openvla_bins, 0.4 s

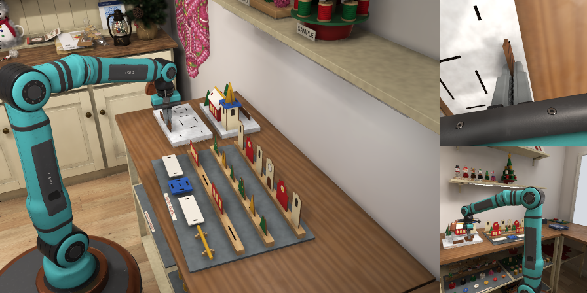R -214 -104 1702, 2 84 54, -92 22 -31, 3. Base. Camera 893, -2 -84 -54

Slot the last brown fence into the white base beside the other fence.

128 135 133 128 128 128 0 128 128 128
